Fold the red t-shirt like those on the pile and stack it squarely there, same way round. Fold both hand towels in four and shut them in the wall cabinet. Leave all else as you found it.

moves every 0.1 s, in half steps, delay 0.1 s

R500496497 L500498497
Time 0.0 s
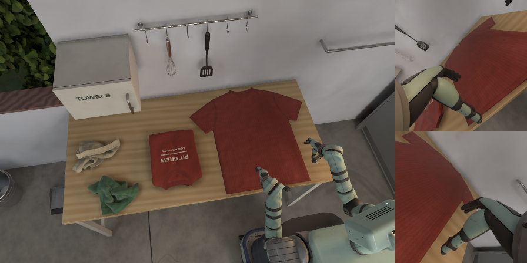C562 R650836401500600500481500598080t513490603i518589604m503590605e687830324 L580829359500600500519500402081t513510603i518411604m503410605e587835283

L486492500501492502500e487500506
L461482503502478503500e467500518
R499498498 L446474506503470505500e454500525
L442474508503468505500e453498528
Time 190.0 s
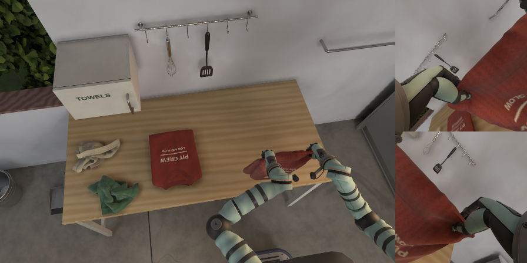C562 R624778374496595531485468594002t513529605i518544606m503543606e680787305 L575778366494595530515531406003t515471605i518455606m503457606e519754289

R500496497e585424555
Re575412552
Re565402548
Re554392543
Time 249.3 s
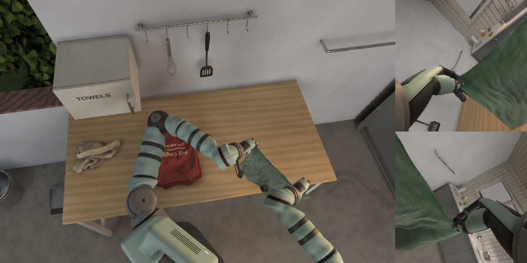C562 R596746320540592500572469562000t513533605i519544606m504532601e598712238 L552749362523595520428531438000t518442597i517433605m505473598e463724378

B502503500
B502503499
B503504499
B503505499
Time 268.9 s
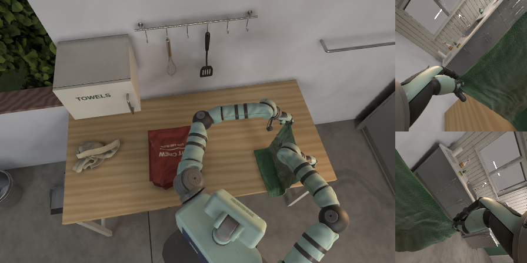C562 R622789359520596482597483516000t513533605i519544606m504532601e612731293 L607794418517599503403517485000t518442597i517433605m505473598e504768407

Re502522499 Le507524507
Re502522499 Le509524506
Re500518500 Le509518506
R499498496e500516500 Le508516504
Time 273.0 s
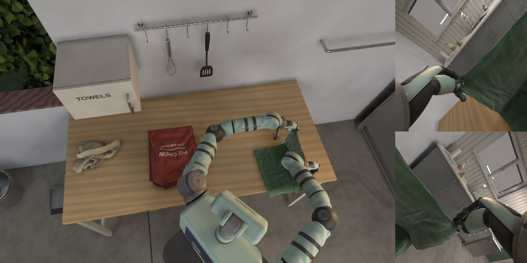C562 R640822366530594485595472516000t513533605i519544606m504531601e618762298 L625826425527596507405528485000t518442597i517433605m505473598e519795404

R468540493503500500500 L467536494496500501500
R467540491 L467538491497502500500
R467540491501500502500 L467538491
R467540491 L467538491
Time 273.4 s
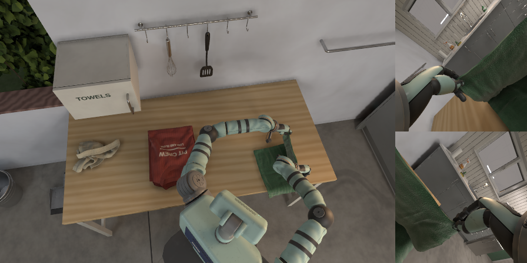C562 R633832365530594487595472515000t513533605i519544606m504531601e616766301 L618835424527596505405528485000t518442597i517433605m505473598e511800405

R466540490 L466538490
R466538490 L464538491
R465538492 L466538490
R465538492 L467540491e474514501
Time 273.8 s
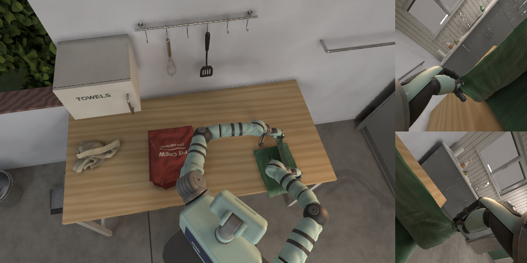C562 R625842364529595487595472515000t513533605i519544606m504531601e613772304 L609845423527596505405528485000t518442597i517433605m505473598e502805405

R466540490 L465540492
R466540490 L464540491
R465540492 L465540492
R464542491 L464542491
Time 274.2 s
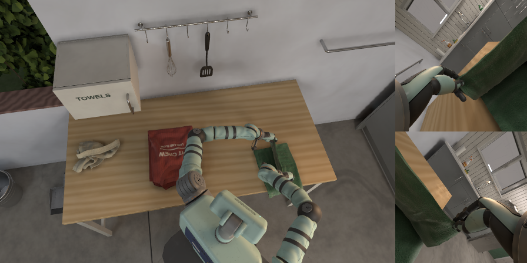C562 R618851363529595487595473515000t513533605i519544606m504531601e610777306 L602854422527596505405528485000t518442597i517433605m505473598e496808405

R464542491 L463542489
R464540491 L464540491
R464540491 L465540492
R470534492 L470534492
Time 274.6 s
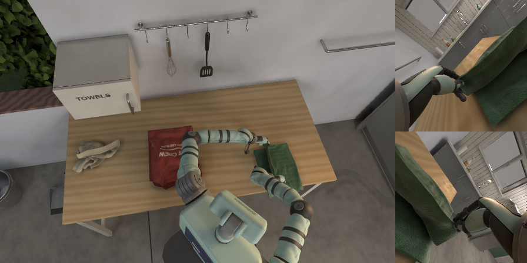C562 R610861361529595487595473515000t513533605i519544606m504531601e605783309 L595864420527596505405528485000t518442597i517433605m505473598e490812404

R475526493 L474526491
R478522493e488536501 L478522493
R480520492e495542493 L480520492
R487512495e497530495 L488510494
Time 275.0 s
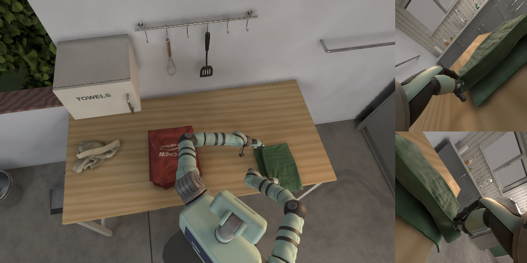C562 R604868360529595487595473515000t513533605i519544606m504531601e601790310 L589871420527596505405528485000t518442597i517433605m505473598e485814402

R495502496 L495502496
hold
hold
R498506497 L495502496500500503500
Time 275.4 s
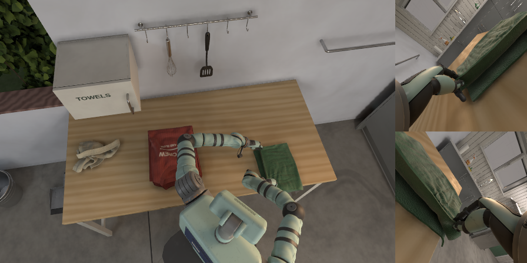C562 R603870360529595487595473515000t513533605i519544606m504531601e601793310 L587873419527596505405528485000t518442597i517433605m505473598e484815402

R495514496500500503500e500524493 L488508496498500504500
R492516496499500506500e503532491 L485510496499500506500
R492516496501500504500t505536479i494472484e500528490 L485508496t499485488m499499500
R492510496501498504500t503528485i496479489m500501499e501522492 L491502497500500503500t498494495i500519497m499495502
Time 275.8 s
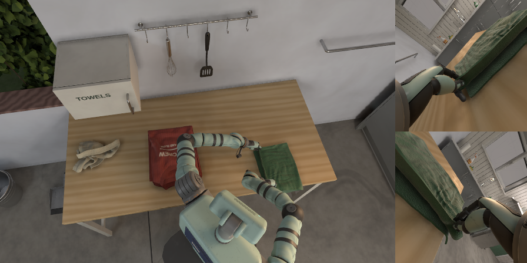C562 R601873360527595486596475515000t513533605i519544606m504531601e601799308 L585875419524597504404525485000t518442597i517433605m505473598e483815402

R492502496501498504500t501514495i498490496m500508503e504516492 L496496498500500503500t495512504i501519499m498487505
R494498495502500503500t500497499i499505499m499517505e506514491 L499494498501500504500t495527507i501515500m499478507
R491498494502500503500t500501500i498500499m499511504e504512492 L499492498501500504500t495525506i501517499m498480506
R491498494502500503500t500494500i498505498m499510502 L498492497500500503500t495531504i499510498m500481503
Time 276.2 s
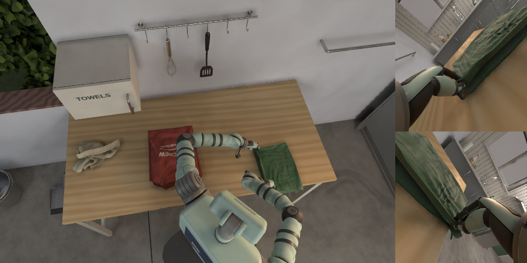C562 R600874360524596487596478516000t513533604i519546606m504540604e602801306 L584875419522598504404522485000t515457602i518443606m503459603e483814402

R492498496502500503500t500497500i498502499m500505501 L496494498500500503500t497516502i499510498m501489502
R492496496502500503500t500491499i499507498m500512501 L497494500500500503500t499510501i499502499m501487501
R492496496502500503500t500498500i499503499m500509501 L499494498500500503500t501500500
R492498496503500505500t500494500i499508499m500514501 L498494497501500504500t501504500i500493500m501485500
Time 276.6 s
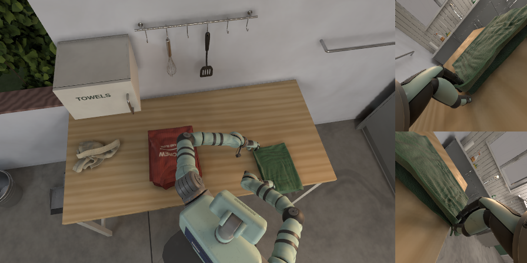C562 R598874359522597489597480515010t512528604i517553605m504549604e603801306 L583875419520598503403520485018t512478605i518449605m504445605e484813403

R492498496m500511501 L498494497499500506500t501500500i500497499m501492500
R491498494501498504500t500491500i500510499m500516500 L499494498t500506500i499492499m501489499
R491498494501498504500t500496500i500504499m500511500 L499494498500500503500t500502500i499496499m500494500
R492498496502500503500t500492500i500507499m500515500 L497494500t500508500i499490499m500490499
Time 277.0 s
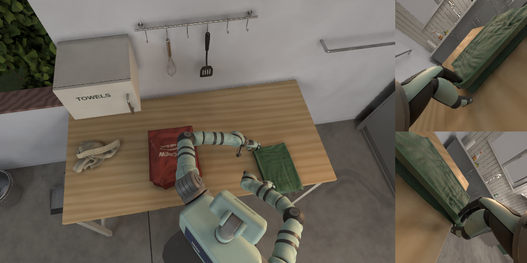C562 R596875359519598490597483516024t512523604i517562604m503559604e604801306 L583874419517598503403517484028t513479605i518442605m504436605e484812403

R492498496502500503500i500503499 L497494500500500503500t500504500i499495500m500495500
R491498494501500504500t500490500i500507500m501514500 L499494498501500504500t500508500i499490500m500492500
R492498496501500504500i500505500m501511500 L499494498501500504500t500506500
Ri500503501m501508500 Li499494500m500497501
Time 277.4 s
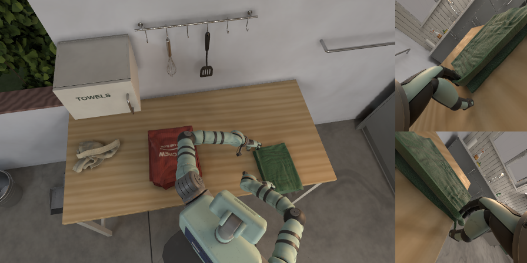C562 R594875359516598491598486516046t512514604i518572604m504573604e604801305 L582874420514599503402514485045t513486605i518431605m504426604e485811404

R499496496i499499501m500504501 Lm500500501
R499496496i499497501m500500501 Li498499500m500503501
Ri499495501m500498501 Li498501500m501504500
Ri499495501m500496501 Lm501505500
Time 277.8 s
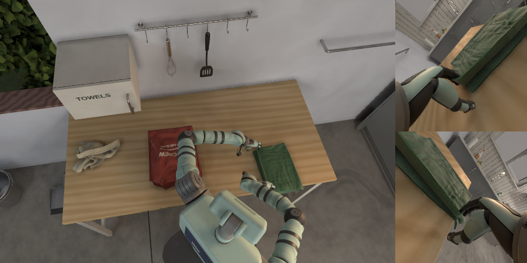C562 R594875359515598491598486516052t512510604i518573605m504577605e604801305 L582874420514599502402514485051t513490605i517427605m503425605e485811404

Rm500493500 Li499502500m501506500
Ri500498500m500493500 Lm501506500
Li500501500m501506500
Ri501499500
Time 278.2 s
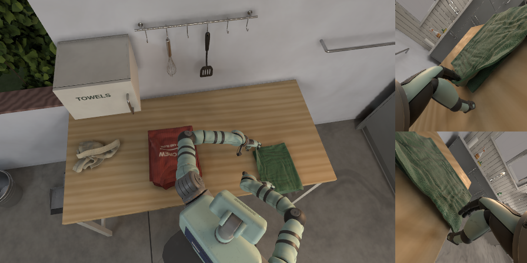C562 R594875358515598491598486516047t512510604i517569606m504571605e604801305 L582874420514599502402514484048t513490605i517431605m503429605e485811404

L498496497m501505499
L494498495500500503500
L493500493499500506500i500498500
L493500493499500508500
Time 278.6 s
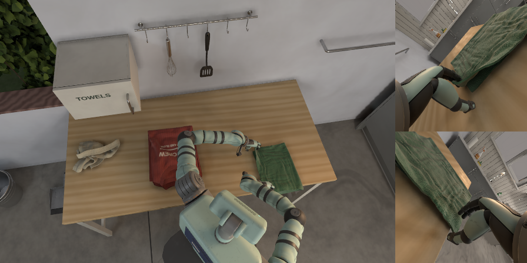C562 R594875359515598491598486516046t512510604i518569606m504569605e604801305 L581874420512599502402512485045t513490605i517432605m504432605e485810404

L488500494
L483498493500498503500
L477498492i500498500m500502500
L476496490
